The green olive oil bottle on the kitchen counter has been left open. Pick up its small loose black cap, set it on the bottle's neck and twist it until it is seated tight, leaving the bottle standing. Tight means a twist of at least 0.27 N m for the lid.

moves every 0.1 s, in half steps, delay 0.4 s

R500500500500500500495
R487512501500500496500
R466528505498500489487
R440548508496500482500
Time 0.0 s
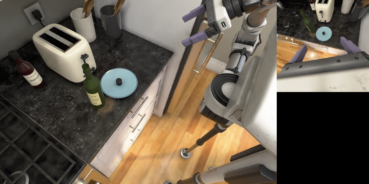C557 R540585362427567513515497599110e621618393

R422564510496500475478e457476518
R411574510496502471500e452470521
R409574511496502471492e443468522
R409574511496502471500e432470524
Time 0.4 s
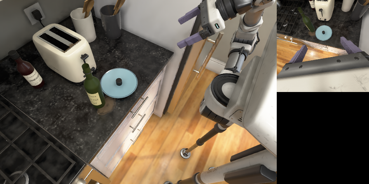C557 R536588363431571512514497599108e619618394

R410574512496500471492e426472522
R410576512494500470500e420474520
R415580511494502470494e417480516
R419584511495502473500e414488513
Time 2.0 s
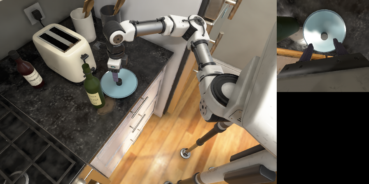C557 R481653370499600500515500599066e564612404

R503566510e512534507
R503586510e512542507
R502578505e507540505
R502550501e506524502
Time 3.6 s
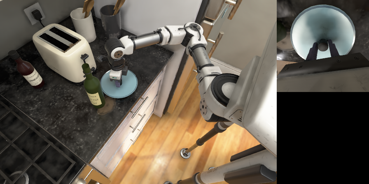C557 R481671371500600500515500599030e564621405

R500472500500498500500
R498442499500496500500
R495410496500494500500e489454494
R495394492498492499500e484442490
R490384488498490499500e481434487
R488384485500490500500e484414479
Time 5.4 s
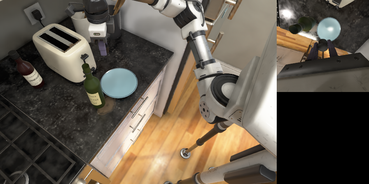C557 R472604360500600500495500600030e547585391

R479542475500494500500
R491532490
R499520497
hold
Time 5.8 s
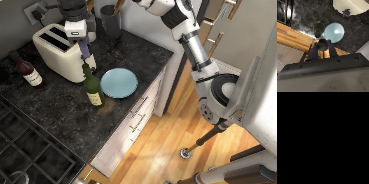C557 R461596346500600500489500599030e534579380

hold
hold
hold
R499504502
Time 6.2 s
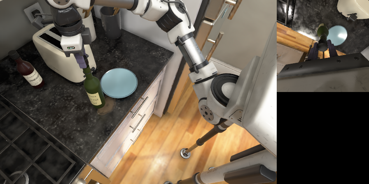C557 R458603342500600501486500599030e531581380

R501508503
R501512503
R500514500
R500516500
R500516500
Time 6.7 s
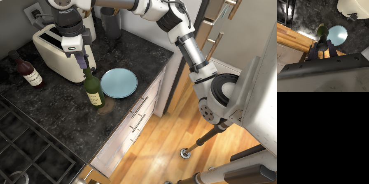C557 R459604343500600500487500599030e531582381

R500510500
R500504500
hold
hold
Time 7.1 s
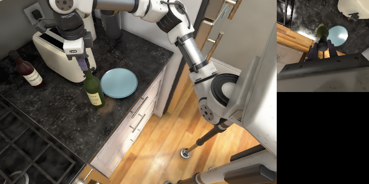C557 R459607343500600500487500599030e531583382

R500506500
R500514500e505502504
R500522500e506504507
R499522502500504500500
R499518502499524502500
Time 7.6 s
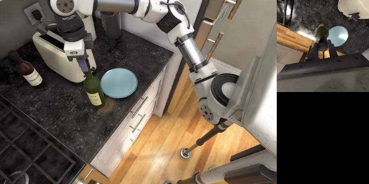C557 R459607343500600500487500599030e531584382

R499512502497552501500e511490500
R497514501500580500500e515478495
R497516501500598500500e510488497
R497518501500608500500e506498502
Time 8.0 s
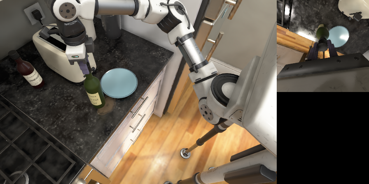C557 R459611343500600500489500599030e532585383

R497520503500610500500e502508505
R497522503500612500500e502506505
R497524503500612500500e502512507
R497528503499612502500e504508508
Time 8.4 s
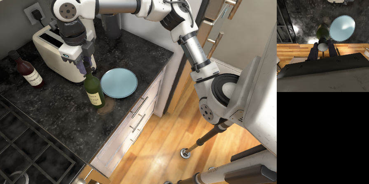C557 R459611343500600500544500590030e534582383

R497530503499610502500e503512510
R497532503500610500500e504510508
R497534503498610499500e499514508
R496536505498612499500e501512509
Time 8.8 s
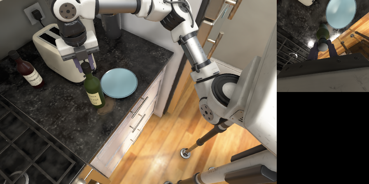C557 R459611343500600500594500534030e534582382

R496538505498612499500e500516511
R496540505498612499500e501514509
R496542505499610497500e498518510
R496540505501610498500e499514508
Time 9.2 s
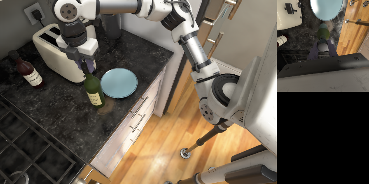C557 R459612343499600500592501460030e534582383

R494542504501610498500e498518510
R494542504499612497500e500516511
R496542505499612497500e504508508
R496542505498612499500e503512510
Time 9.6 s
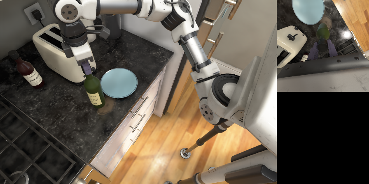C557 R459612343499600500538500408030e534582383

R496542505498610499500e503512510
R494542504498610499500e498518510
R495542502498612499500e501514509
R495540502498612499500e498520512
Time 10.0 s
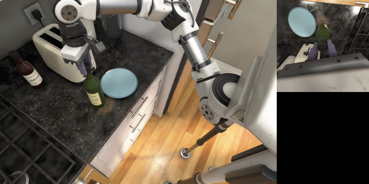C557 R459612343499600500464500407030e534582383

R496536505498604499500e502506507
R494536504498570499500
hold
hold
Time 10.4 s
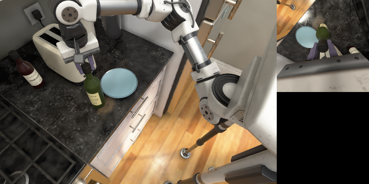C557 R459613343499600501409499458030e535582383

hold
R497534503497532497500e493528512
R497534503497556497500e496524511
R497534503497548497500e498516510
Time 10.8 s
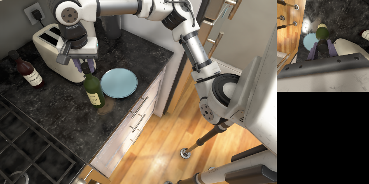C557 R458613343499600501400499495030e535581383

hold
hold
hold
R497518501
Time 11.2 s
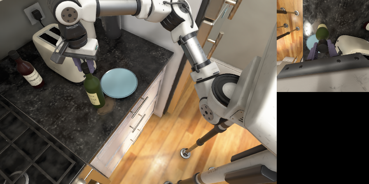C557 R458613343499600501402499518030e534583383

R500508500500502500525
R500504500
hold
hold
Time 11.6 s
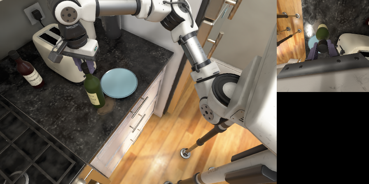C557 R458614343500600500402500522030e534582383

hold
hold
R501496498500500500511
R500474500499500502500
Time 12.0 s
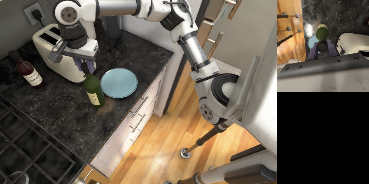C557 R458614343500600500403500522036e534582383

R500446500501500509500
R510422497505500521500e522480498
R524414494507500532500e537486509
R544420491510500538500e562488523
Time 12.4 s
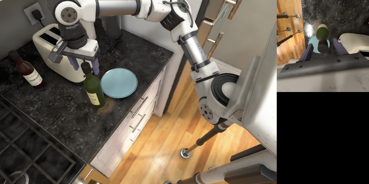C557 R458613343500600500403500523066e534582383

R560436488509500540500e580486527
R561456484508500535500
R550474486507500528500
R528490493505500517500
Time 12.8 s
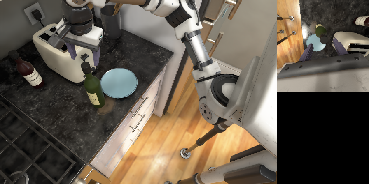C557 R461598342483599504404483522066e539579383

R510498497
hold
hold
hold
